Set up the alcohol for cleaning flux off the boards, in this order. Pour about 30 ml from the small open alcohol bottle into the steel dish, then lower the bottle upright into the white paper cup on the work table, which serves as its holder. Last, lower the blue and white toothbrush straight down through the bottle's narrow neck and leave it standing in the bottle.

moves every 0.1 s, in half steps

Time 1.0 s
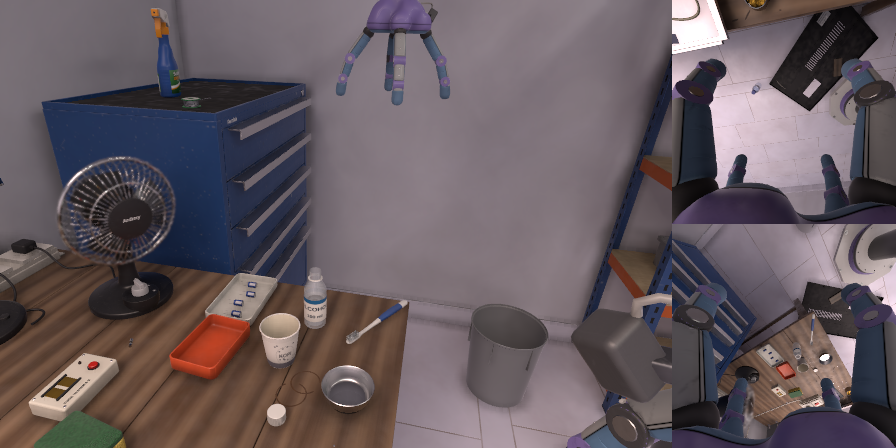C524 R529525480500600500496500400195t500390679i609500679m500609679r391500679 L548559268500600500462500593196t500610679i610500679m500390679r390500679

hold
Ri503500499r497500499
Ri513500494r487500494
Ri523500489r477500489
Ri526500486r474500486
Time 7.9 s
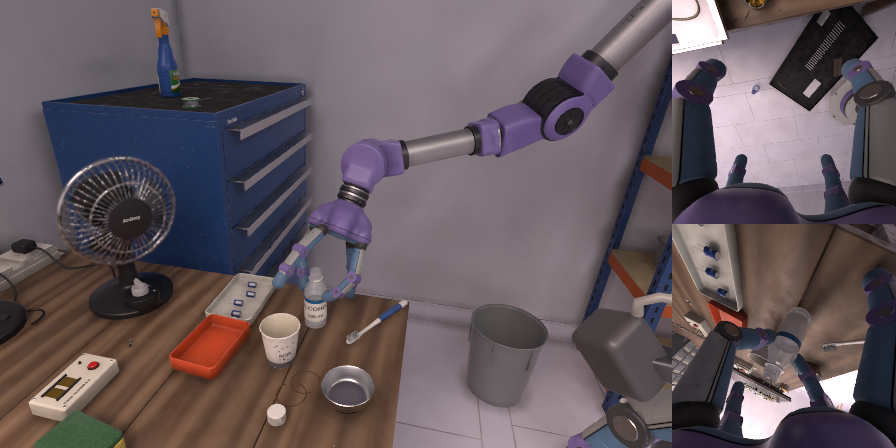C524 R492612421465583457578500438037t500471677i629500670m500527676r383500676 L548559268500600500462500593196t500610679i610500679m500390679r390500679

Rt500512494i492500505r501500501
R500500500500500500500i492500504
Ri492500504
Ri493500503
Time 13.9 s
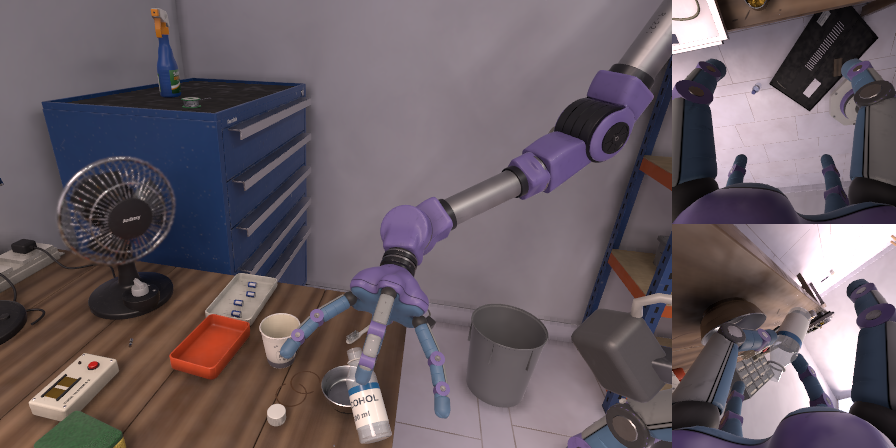C524 R511611363467549419499414449036t500473678i615500677m500528678r384500676 L548559268500600500462500593196t500610679i610500679m500390679r390500679

R494496497493504495500
R494498497488508488500
R498500500485512479500
R498500500484514477500
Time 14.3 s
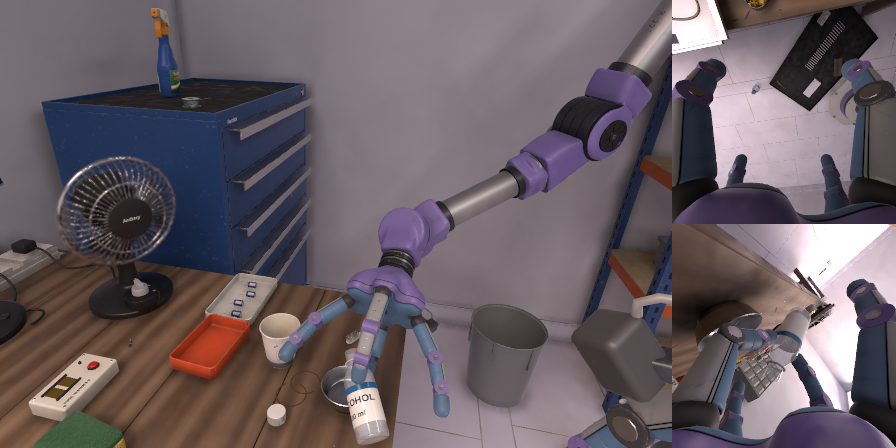C524 R510610363466546418488411456036t500473678i615500677m500528678r384500676 L548559268500600500462500593196t500610679i610500679m500390679r390500679

R498500500482514476500
R498502500482514474500
R496500499482514474500
R496502499484514477500
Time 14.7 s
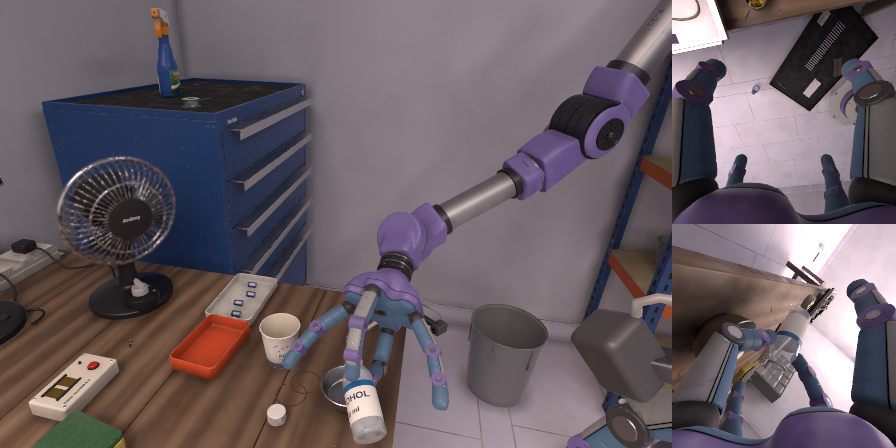C524 R509610362466541416468411469036t500473678i615500677m500528678r384500676 L548559268500600500462500593196t500610679i610500679m500390679r390500679

R498504500484512479500
R498504500485510481500
R496504501487508481500
R496504501489508482500
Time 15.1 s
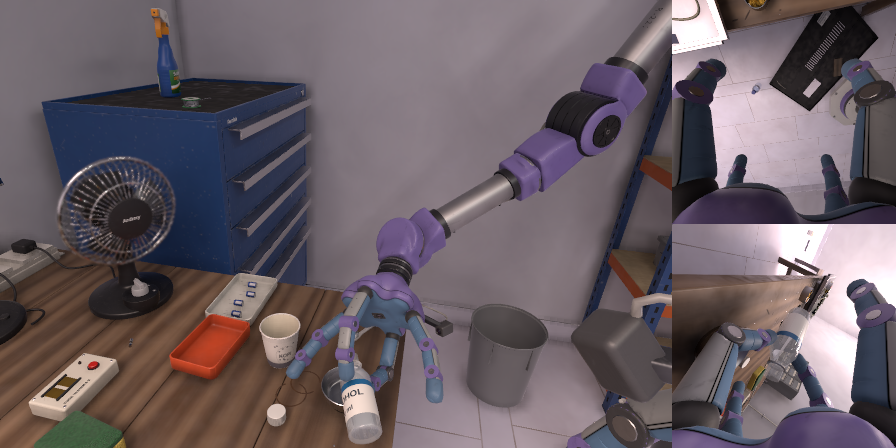C524 R508611362465538414452414482036t500473678i615500677m500528678r384500676 L548559268500600500462500593196t500610679i610500679m500390679r390500679

R498506502491508484500
R498504500490506486500
R498502500492506490500
hold
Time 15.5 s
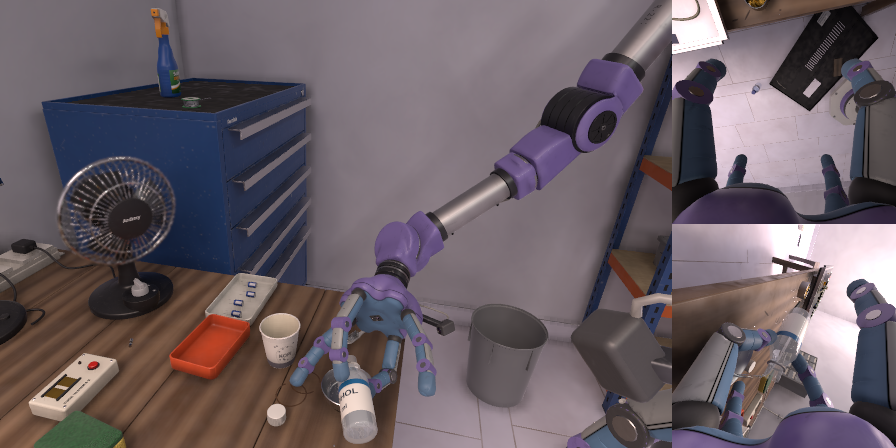C524 R508611362464535413443418490036t500473678i615500677m500528678r384500676 L548559268500600500462500593196t500610679i610500679m500390679r390500679

R502502500500500498500
hold
R500500500500500500500
hold
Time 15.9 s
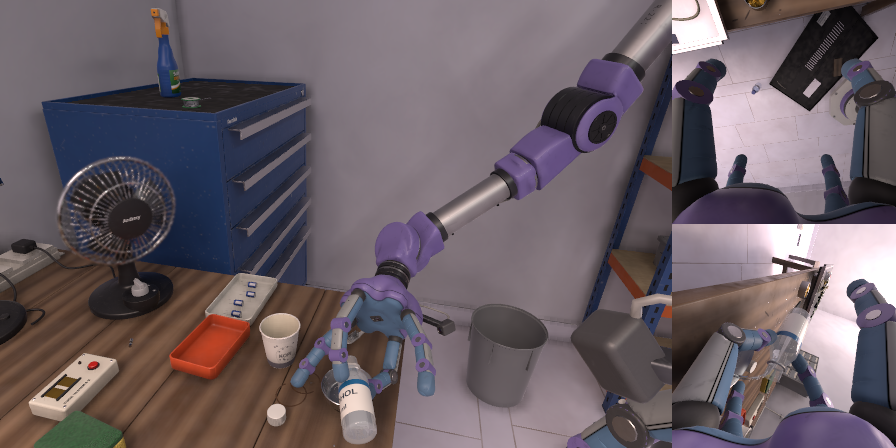C524 R508612362464536414442419490036t500473678i615500677m500528678r384500676 L548559268500600500462500593196t500610679i610500679m500390679r390500679

hold
hold
hold
hold
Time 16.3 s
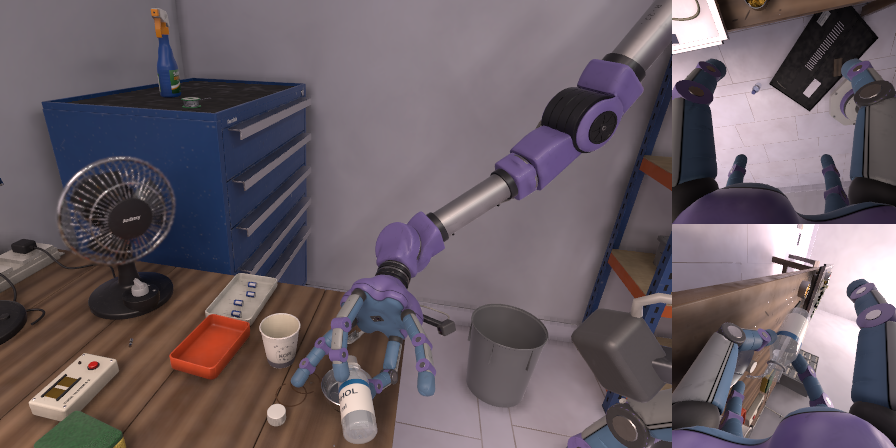C524 R508612363464535414442419491036t500473678i615500677m500528678r384500676 L548559268500600500462500593196t500610679i610500679m500390679r390500679

hold
hold
hold
hold
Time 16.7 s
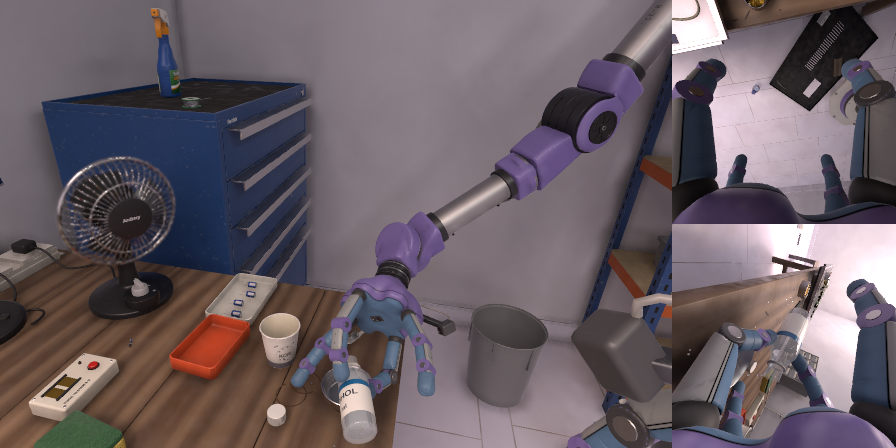C524 R508612362464535414442419491036t500473678i615500677m500528678r384500676 L548559268500600500462500593196t500610679i610500679m500390679r390500679

hold
R500498500503498505500
R502496500508494512500
R504494499513490519500
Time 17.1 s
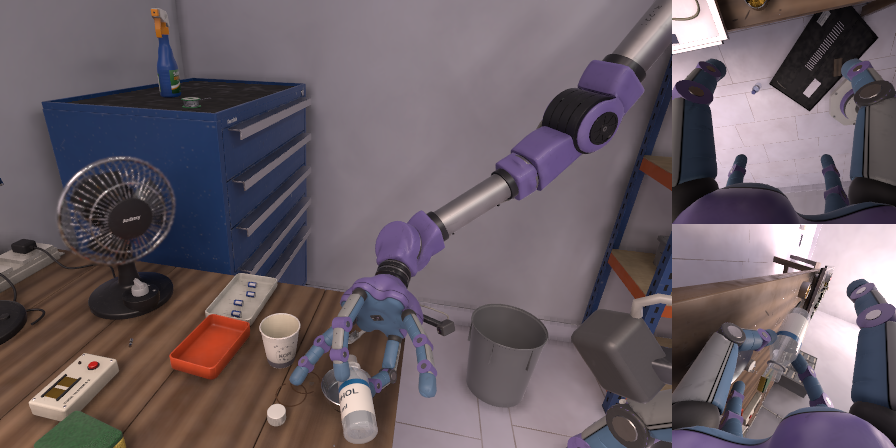C524 R508611363465536414446417487036t500473678i615500677m500528678r384500676 L548559268500600500462500593196t500610679i610500679m500390679r390500679

R504494499516488523500
R504492499516488525500
R504494501516488525500
R504496501516488525500
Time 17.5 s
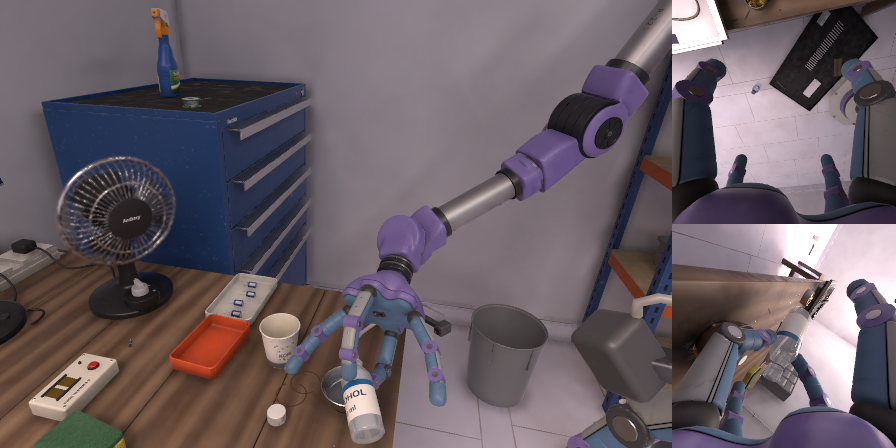C524 R509610362465540415460412475036t500473678i615500677m500528678r384500676 L548559268500600500462500593196t500610679i610500679m500390679r390500679

R502498498518486524500
R504500501518486524500
R502498500516486523500
R504500501516486523500
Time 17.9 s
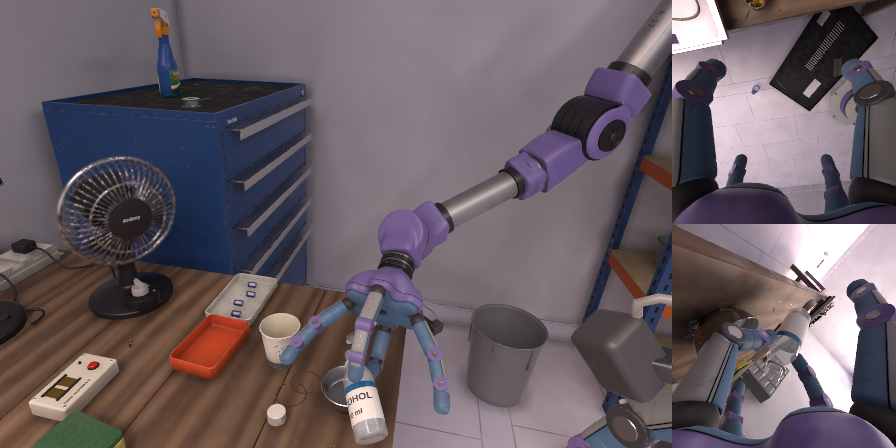C524 R510610363466545417482410459036t500473678i615500677m500528678r384500676 L548559268500600500462500593196t500610679i610500679m500390679r390500679

R502498500516486523500
R502498502515488519500
R500500502512490514500
R500500500
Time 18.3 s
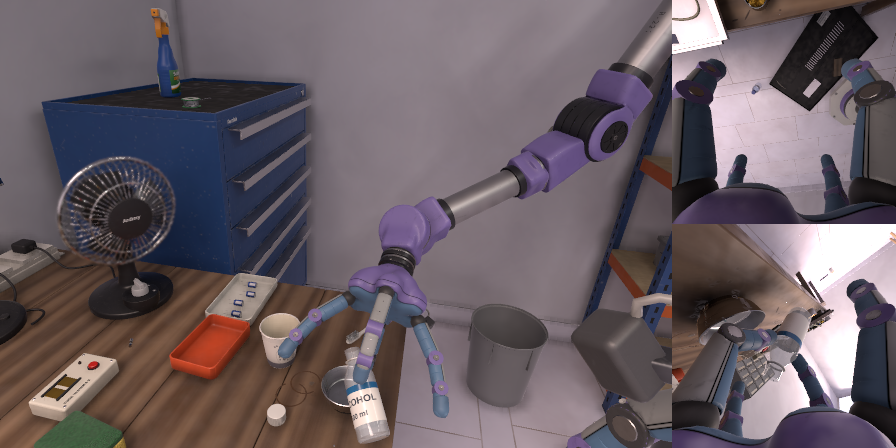C524 R510610363467548419500414449036t500473678i615500677m500528678r384500676 L548559268500600500462500593196t500610679i610500679m500390679r390500679

R500500500502498502500
hold
hold
hold
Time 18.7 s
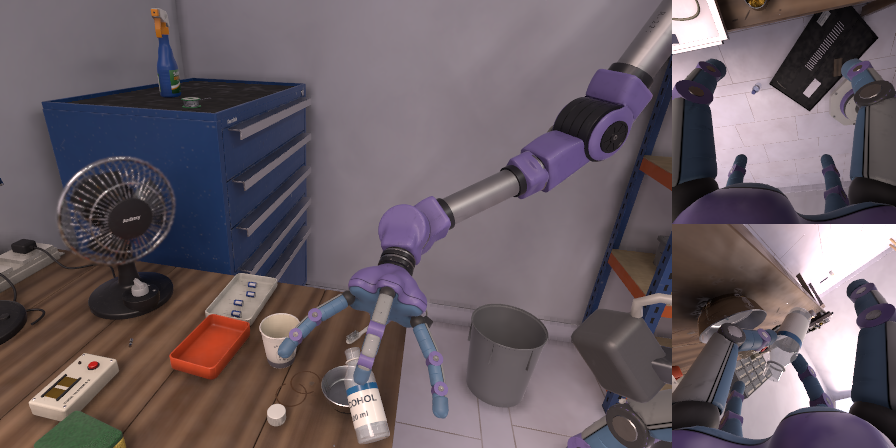C524 R510610363467549419501415448036t500473678i615500677m500528678r384500676 L548559268500600500462500593196t500610679i610500679m500390679r390500679

hold
hold
R500500500495504495500
R500500498490508488500
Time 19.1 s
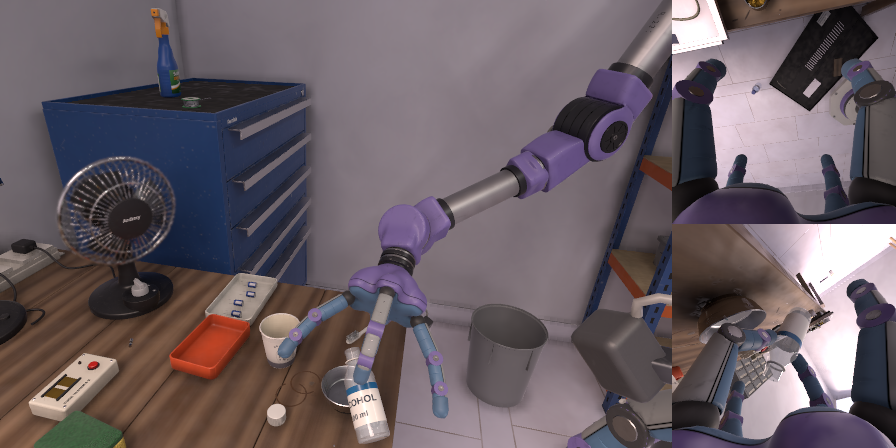C524 R510610363467548419499414449036t500473678i615500677m500528678r384500676 L548559268500600500462500593196t500610679i610500679m500390679r390500679

R500500498487512481500
R498500498484514479500
R498500500482514476500
R496500499482514474500
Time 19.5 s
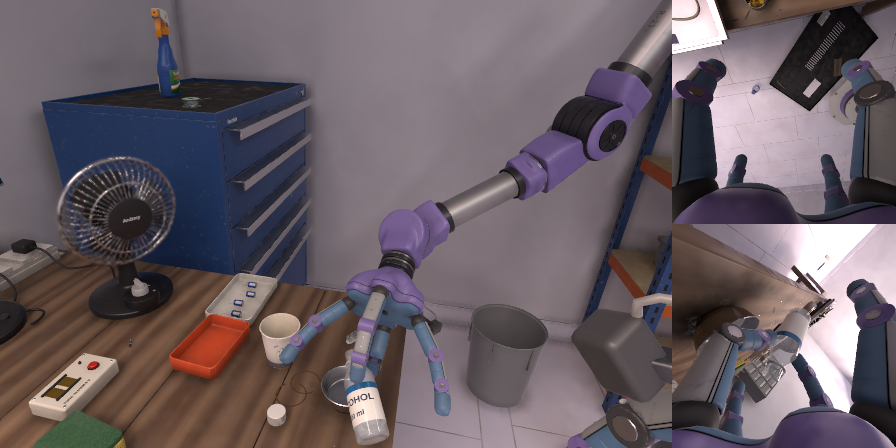C524 R510610363466544417481410460036t500473678i615500677m500528678r384500676 L548559268500600500462500593196t500610679i610500679m500390679r390500679

R496500499482514476500
R496502499484514477500
R496504501484514477500
R496502499484512477500
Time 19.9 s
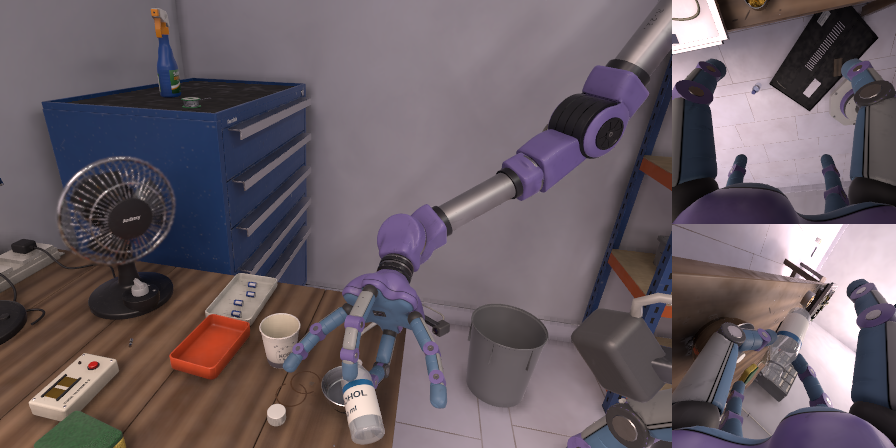C524 R509610362465540415462411474036t500473678i615500677m500528678r384500676 L548559268500600500462500593196t500610679i610500679m500390679r390500679

R498504500485510479500
R498504500489508484500
R498506502489508484500
R498504502489508484500
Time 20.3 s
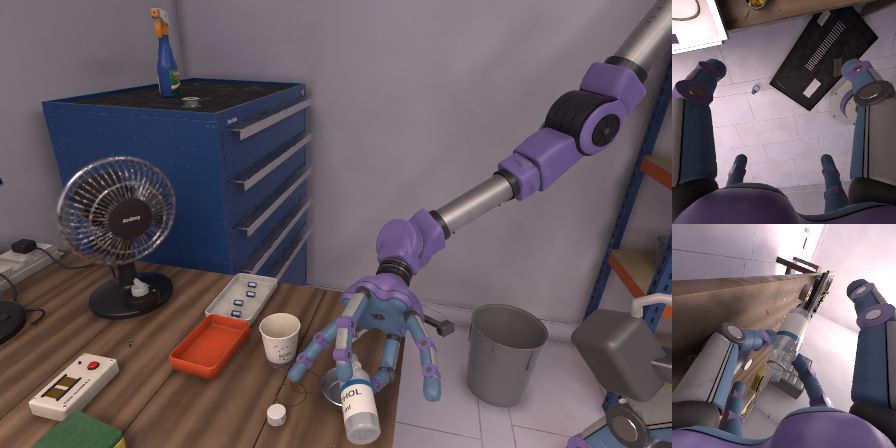C524 R508611362465537414450415484036t500473678i615500677m500528678r384500676 L548559268500600500462500593196t500610679i610500679m500390679r390500679

R496498501489508484500
R496494501491506484500
R498494502490506486500
R500496502494504491500
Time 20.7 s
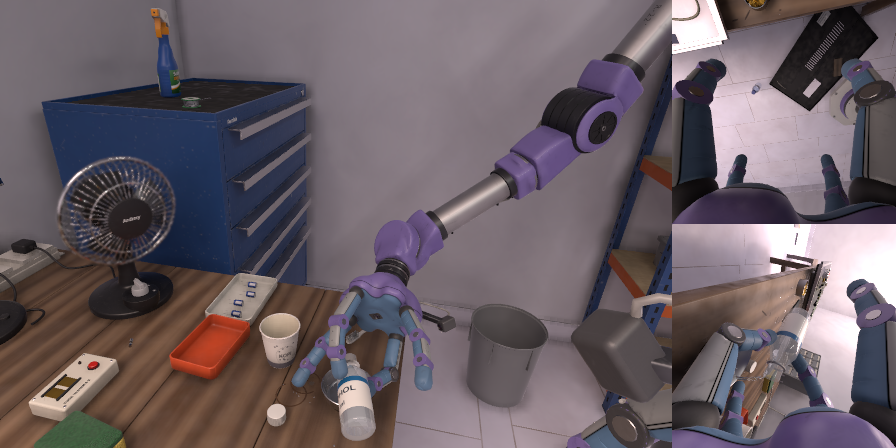C524 R507610363464535413438421494036t500473678i615500677m500528678r384500676 L548559268500600500462500593196t500610679i610500679m500390679r390500679

R500500500497502495500
hold
R500500500
hold
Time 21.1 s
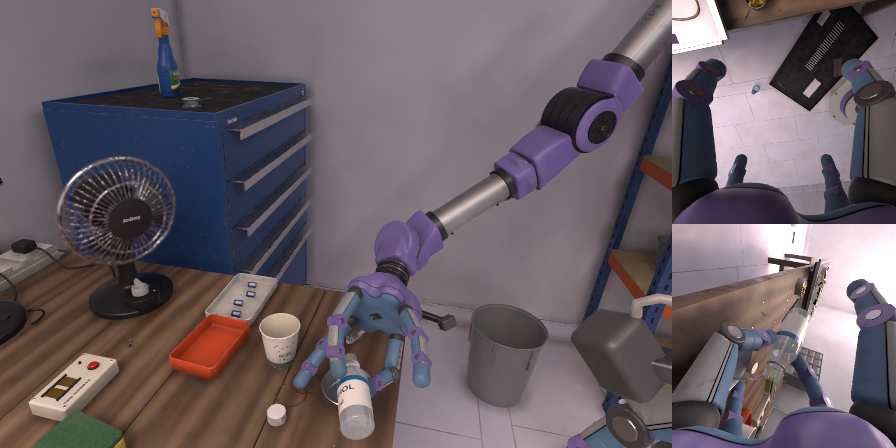C524 R507610363464534413437423496036t500473678i615500677m500528678r384500676 L548559268500600500462500593196t500610679i610500679m500390679r390500679

hold
hold
hold
hold
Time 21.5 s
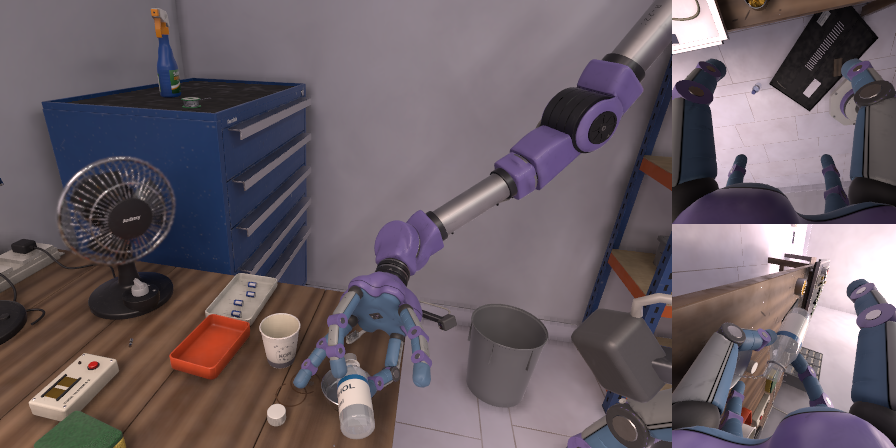C524 R507610363464534413437423496036t500473678i615500677m500528678r384500676 L548559268500600500462500593196t500610679i610500679m500390679r390500679

R502502498503498507500
R502506498510494514500
R504504499515490521500
R504500499518488526500
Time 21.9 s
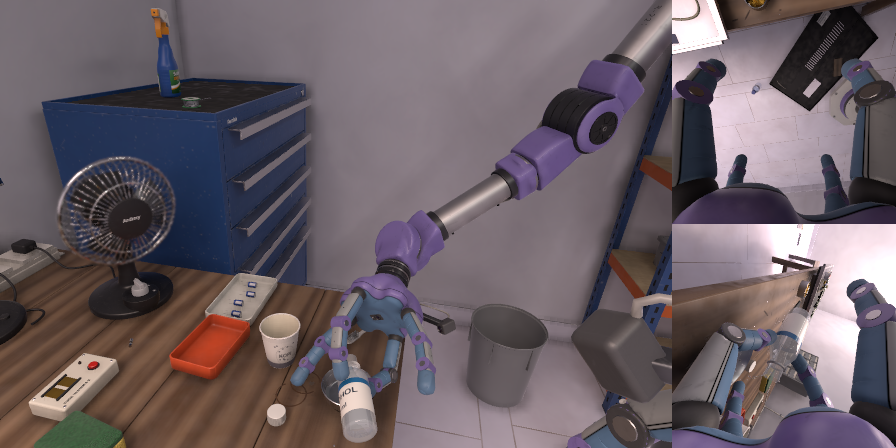C524 R508611362465536414444418488036t500473678i615500677m500528678r384500676 L548559268500600500462500593196t500610679i610500679m500390679r390500679

R506496499517488528500
R504492499517486528500
R504494499520486526500
R502494498520486526500
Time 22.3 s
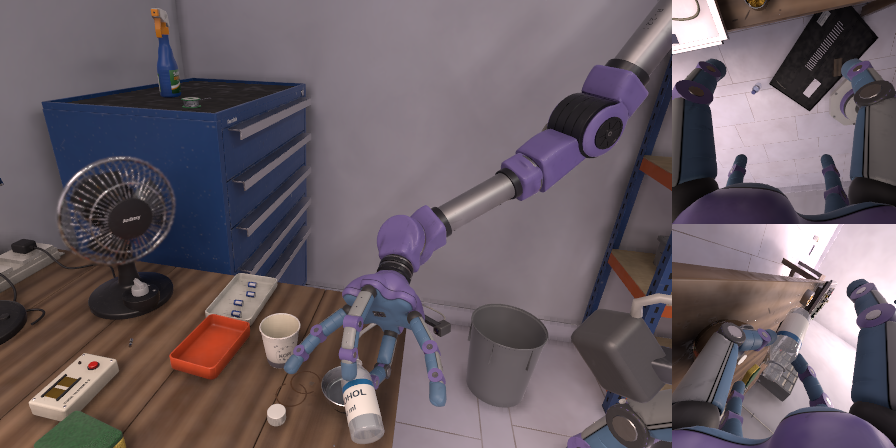C524 R509610362465541415464411472036t500473678i615500677m500528678r384500676 L548559268500600500462500593196t500610679i610500679m500390679r390500679

R504498499520486526500
R504500501517484528500
R504498503517484528500
R502498502518484526500
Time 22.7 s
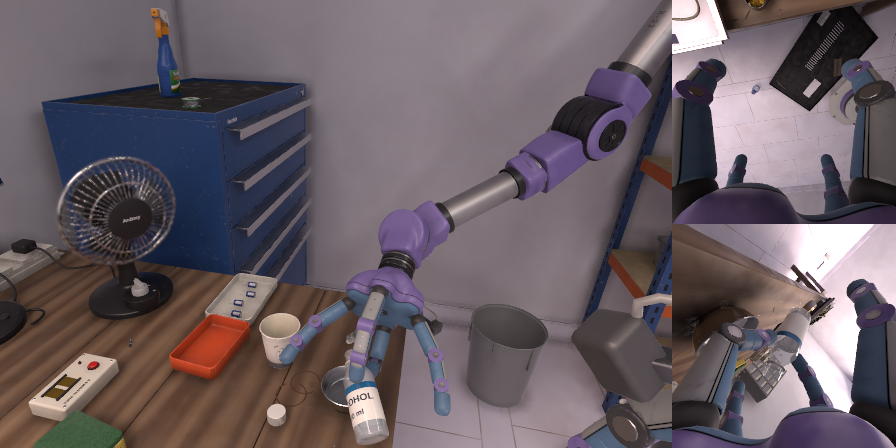C524 R510610363466545417486411457036t500473678i615500677m500528678r384500676 L548559268500600500462500593196t500610679i610500679m500390679r390500679

R502498502516486521500
R502500500513490517500
R502500500506494509500
hold
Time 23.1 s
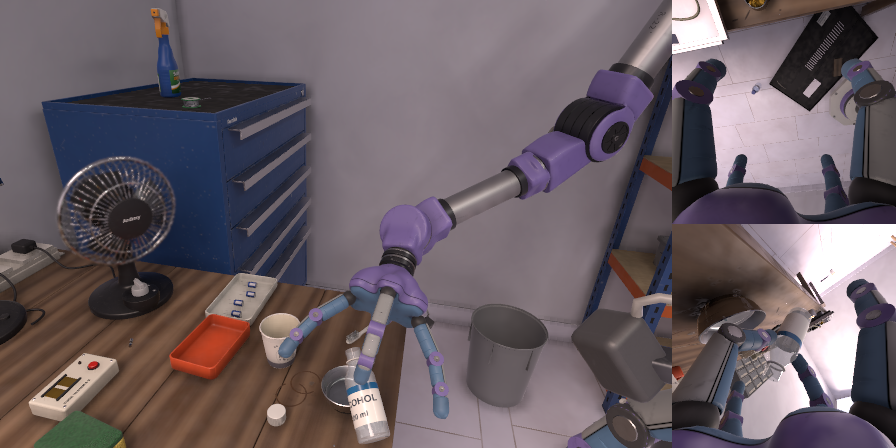C524 R510610363467548419501414448036t500473678i615500677m500528678r384500676 L548559268500600500462500593196t500610679i610500679m500390679r390500679

hold
hold
hold
hold
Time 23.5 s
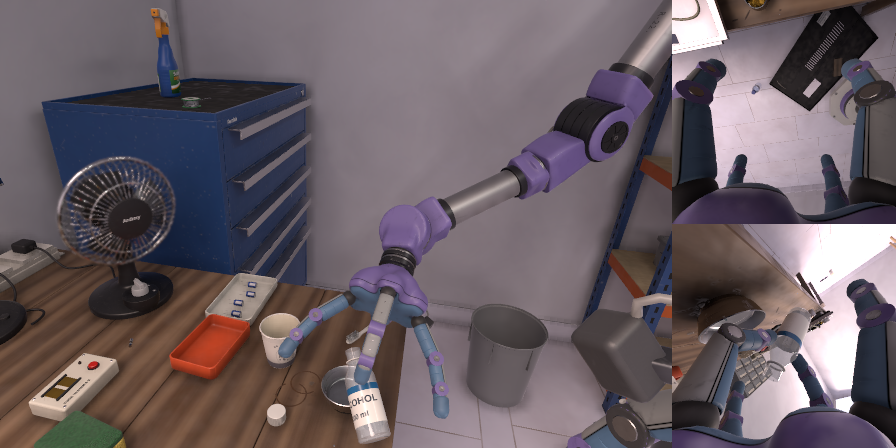C524 R510610363467548419501414449036t500473678i615500677m500528678r384500676 L548559268500600500462500593196t500610679i610500679m500390679r390500679

hold
hold
R496496499502502502500
R492492499501504506500
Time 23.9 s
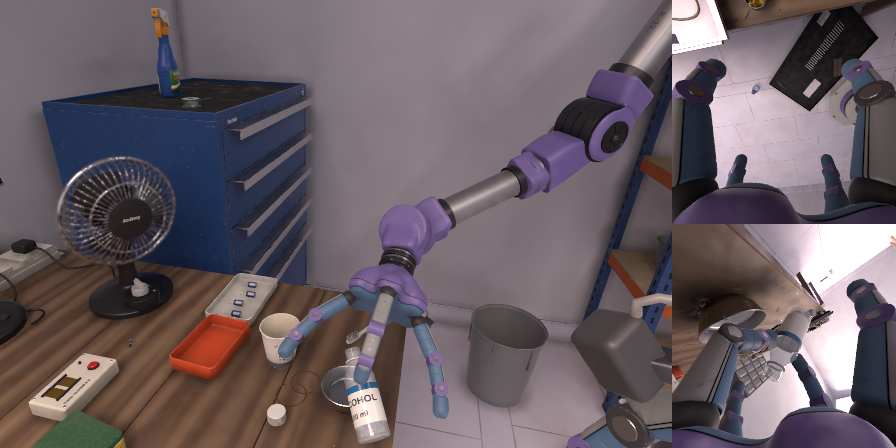C524 R510610363466548419501414448036t500473678i615500677m500528678r384500676 L548559268500600500462500593196t500610679i610500679m500390679r390500679

R484488499499506514500
R476488500500512522500
R468490498501516527500
R464494498503520529500
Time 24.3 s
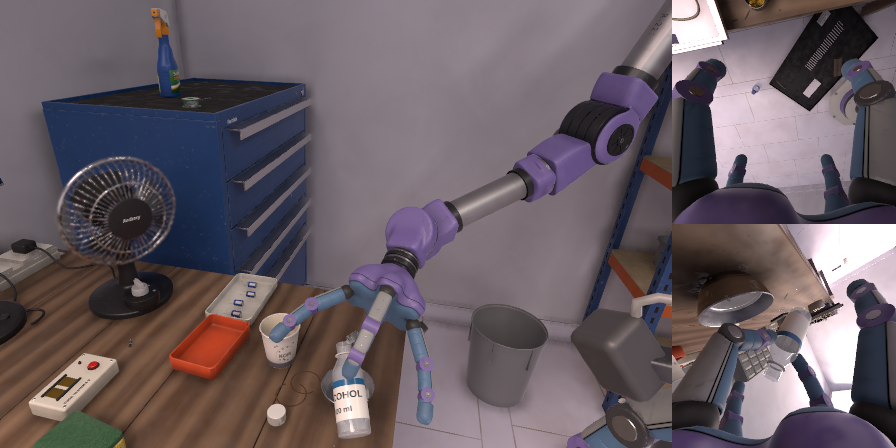C524 R504607363454543422509415448036t500473678i615500677m500528678r384500676 L548559268500600500462500593196t500610679i610500679m500390679r390500679

R462496499505524529500
R465498500507526528500
R467496502510528526500
R467496502512528523500
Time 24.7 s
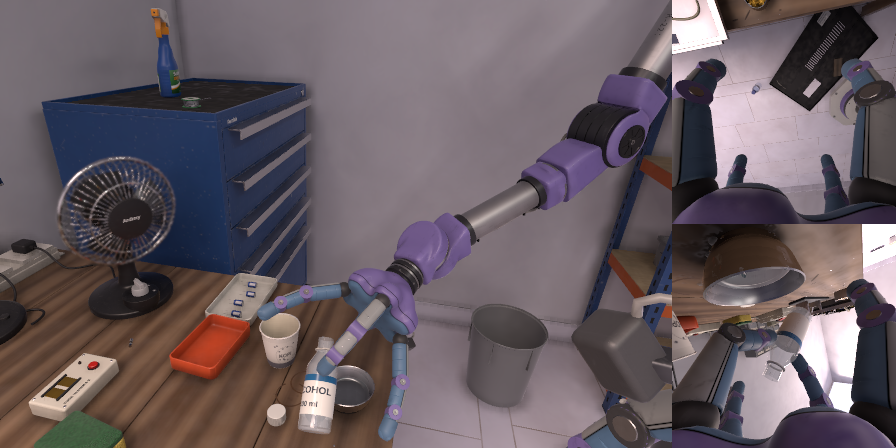C524 R496606363433535434516420442036t500473678i615500677m500528678r384500676 L548559268500600500462500593196t500610679i610500679m500390679r390500679

R469494505515528517500
R471490505518528513500
R477490504517522509500
R483490503513516504500
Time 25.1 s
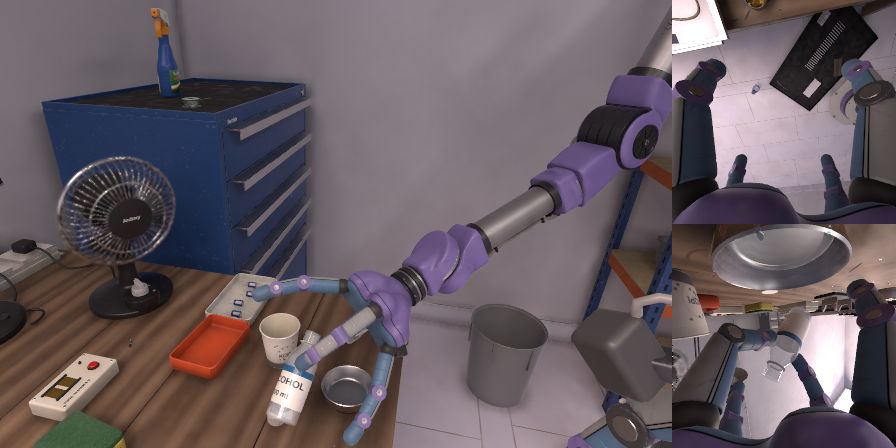C524 R489604364420534451513429430036t500473678i615500677m500528678r384500676 L548559268500600500462500593196t500610679i610500679m500390679r390500679

R483488505511514504500
R485486505511514504500
R487488506512512502500
R486488510514512499500
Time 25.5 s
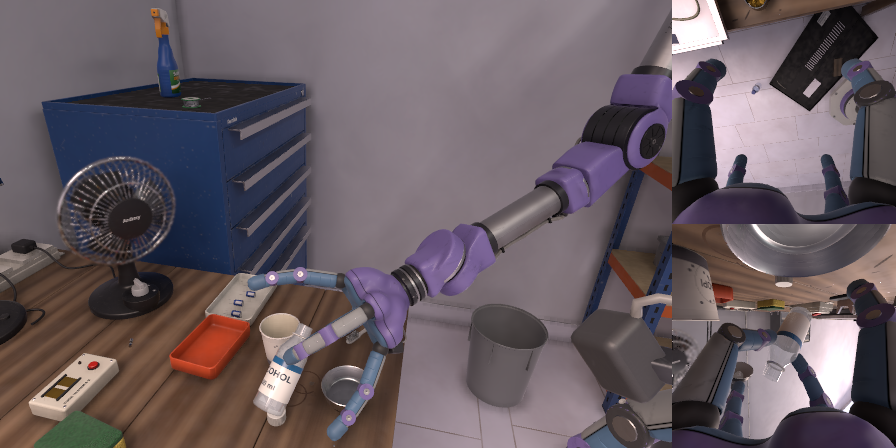C524 R486602366415535462508436424036t500473678i615500677m500528678r384500676 L548559268500600500462500593196t500610679i610500679m500390679r390500679

R484486511518512493500
R486484510518510491500
R483478515523510488500
R480472521528510483500
